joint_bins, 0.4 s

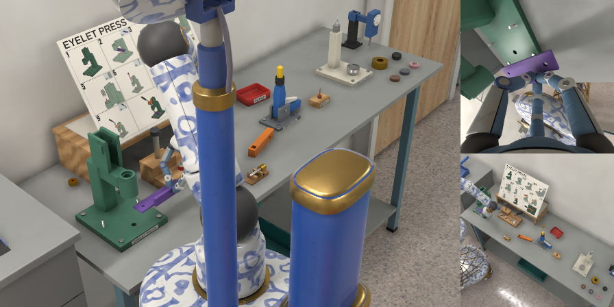R joints 5 32 -43 118 44 70 72, 365 -137 99, 2 49 -87, -85 -45 -28, 3, tips 0 -11 147, 6 3 146, -9 5 147. Torso joints 502. Base. Camera -576 682 1033, 56 -61 -56, -75 -67 -2

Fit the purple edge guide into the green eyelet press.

124 137 136 123 141 124 137 0 128 128 128 128 128 128 126 128 129 128 128 128 128
